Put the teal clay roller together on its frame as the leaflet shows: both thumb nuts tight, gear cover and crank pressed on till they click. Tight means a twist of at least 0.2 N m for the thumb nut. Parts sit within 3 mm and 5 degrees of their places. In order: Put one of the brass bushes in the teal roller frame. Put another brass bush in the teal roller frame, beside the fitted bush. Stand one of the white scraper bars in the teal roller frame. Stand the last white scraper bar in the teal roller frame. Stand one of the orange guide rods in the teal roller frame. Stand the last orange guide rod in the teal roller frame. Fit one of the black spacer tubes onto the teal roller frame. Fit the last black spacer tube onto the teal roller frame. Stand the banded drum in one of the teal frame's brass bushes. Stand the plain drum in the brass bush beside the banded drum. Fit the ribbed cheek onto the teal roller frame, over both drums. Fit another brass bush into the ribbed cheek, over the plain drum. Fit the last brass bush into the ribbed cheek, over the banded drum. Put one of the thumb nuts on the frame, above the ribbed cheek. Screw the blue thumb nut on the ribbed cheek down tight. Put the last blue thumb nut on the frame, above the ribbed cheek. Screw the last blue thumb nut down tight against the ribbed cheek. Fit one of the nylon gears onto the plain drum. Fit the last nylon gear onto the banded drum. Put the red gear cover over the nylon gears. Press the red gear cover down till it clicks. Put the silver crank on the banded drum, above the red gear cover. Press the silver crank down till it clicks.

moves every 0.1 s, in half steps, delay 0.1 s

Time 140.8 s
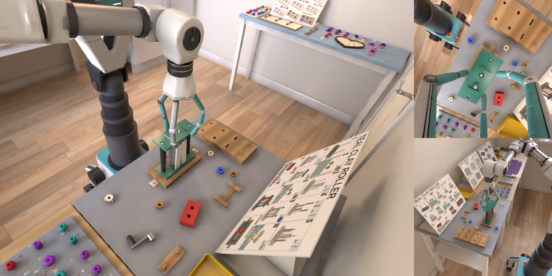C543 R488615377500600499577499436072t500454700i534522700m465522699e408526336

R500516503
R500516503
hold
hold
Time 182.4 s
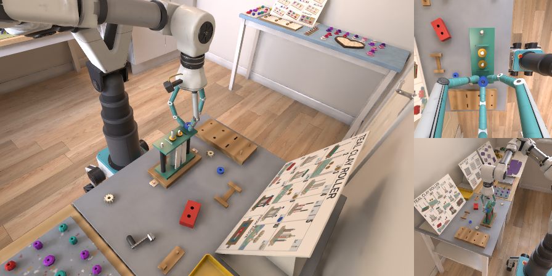C543 R495615390500600500486500599019t500484698i514508699m486507699e419518344

R497498503500630500500
R497496503500632500500m521490492e500470516
R497496503500632500500
R497498503500630500500e502466520
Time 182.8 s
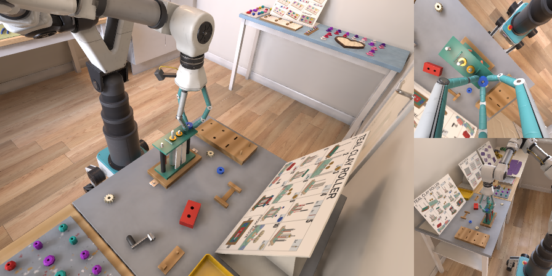C543 R495615390501600500559499580019t500484698i514508699m486508699e419512346

R497498503500630500500
R497498503500630500500e504466524
R499496504502630501500
R499498504502630501500e505466525
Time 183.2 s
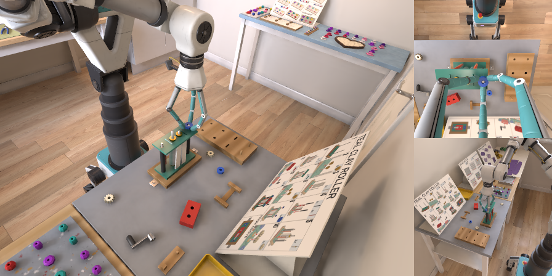C543 R495616390501600500599499516019t500484698i514508699m487508699e420506350

R499498504500630500500
R499496504500630500500e508460532
R499498504500630500500
R500498503500630500500e508460538
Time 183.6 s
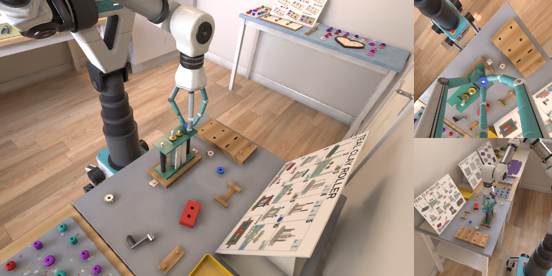C543 R494616390500600500576500434019t500484698i514508699m487508699e421500356

R500498503500630500500t500513496i479489491m519488492
R500498503500632500500e510458544
R500498503500632500500
R500496503499630502500e513456554
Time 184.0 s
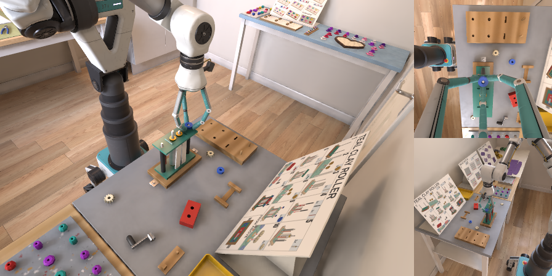C543 R494616390500600500517500401019t500484698i514508699m487508699e423492363

R500498503499630502500
R500498503500630500500
R500498503500628500500e519458569
R497498503500624500500e536440624
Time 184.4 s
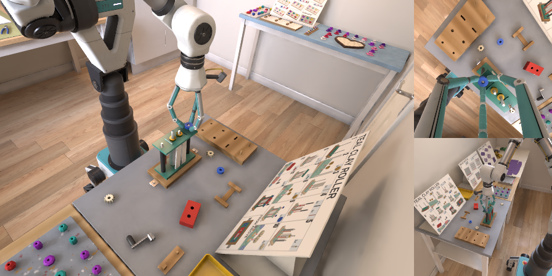C543 R494616390500600500443500418019t500484699i514508699m487507699e425485374

R500498503499606502500e547440654
R500496503497568500500i478490491m519491492
hold
hold
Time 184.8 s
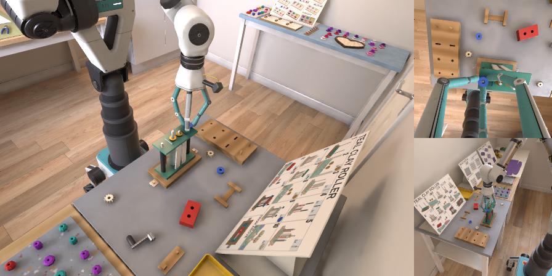C543 R494616390499600500408500461019t500484699i515508699m487508699e431477394

R500496500500502500500
hold
Rt500511496i481491492m517491493
Rt500505499i492496498m507496498
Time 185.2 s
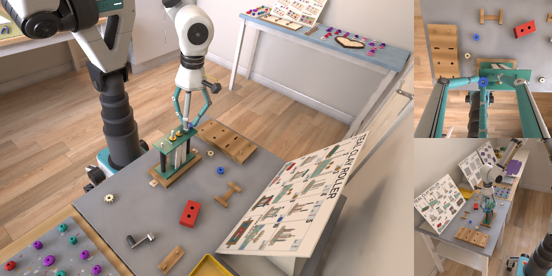C543 R494616390500600500407500463019t500484699i514509699m487508699e431477394

Rt500499500i501500500m500501500
Rt500499500i501501500m499501500
R499498502t500499500i502501500
Rt500498500i502501500m499501500
Ri502501500
hold
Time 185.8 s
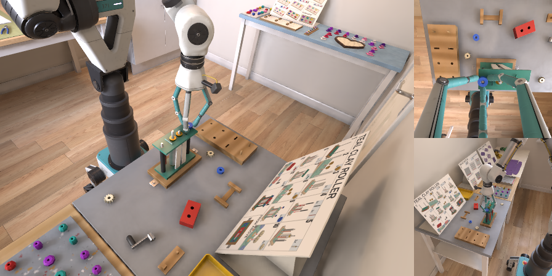C543 R494615390500600500407500463026t500480699i517510699m484509700e431477394

R500498503500498500500m499501500
R500496503500462500500t500499500i501500500m498501500e495506481
R499496504500418500500e480520432
R499494504500382500500
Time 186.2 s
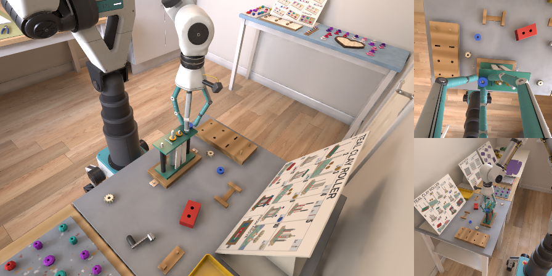C543 R494615390499600500416500445029t500479699i518510699m482511700e430478391

R500494503500368500500t500499500i501501500e463552372
R502492501498364499500
R502492501500362497500m499500500
R500492503501362498500
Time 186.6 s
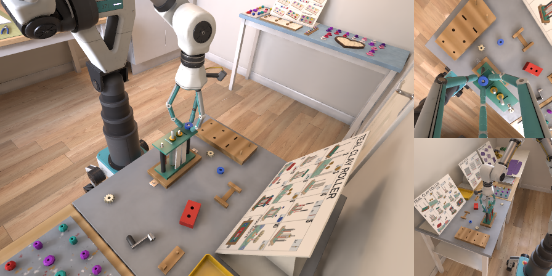C543 R494614390500600500481500402030t500478699i519511699m482511700e424486371

R500492503500362500500
R500494503500362500500e485554436
R500496503500362500500
R500496503500362500500e489548450
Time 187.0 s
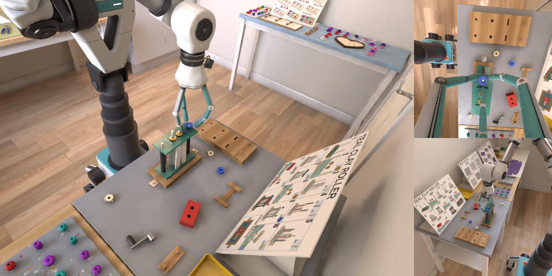C543 R494614390500600500560500420031t500478699i519511699m481511700e421495359

R500498503500362500500
R500498503500362500500e492546460
R499498504500360500500
R499498504500360500500e492540468
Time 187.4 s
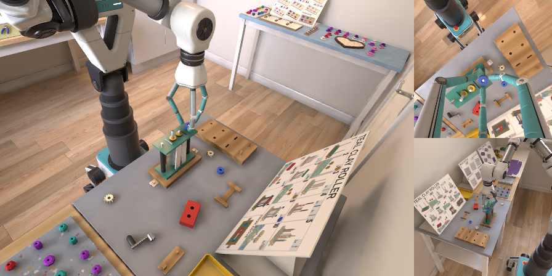C543 R494614390500600500600500501031t500478699i519511699m481511700e420503352

R499498502500362500500
R499498502500362500500
R500498503500362500500e494542472
R500498503500360500500
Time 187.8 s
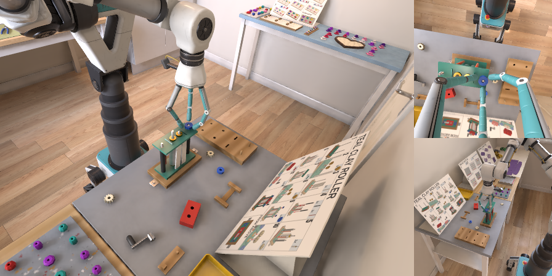C543 R494614390500600500575500566031t500478699i519511699m481511700e419510347

R500498503498360499500e497532482
R499500504498362499500
R500498503500362500500e498532483
R500500503500362500500
